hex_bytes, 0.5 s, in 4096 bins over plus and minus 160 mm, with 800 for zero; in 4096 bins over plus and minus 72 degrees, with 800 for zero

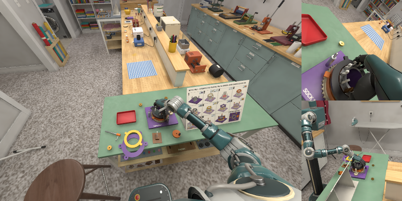R 63 657 449, -1 100 2, -49 -2 87, 96, tips 16 -14 121, 21 111 121, 4 111 124, -13 107 121, -28 103 103. Base. Head -10 50. Camera 730, 0 77 64, 100 0 0

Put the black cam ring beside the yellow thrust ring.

80080080080080080004D7EF7FA801800800800800800800800800800800800800800800800800800
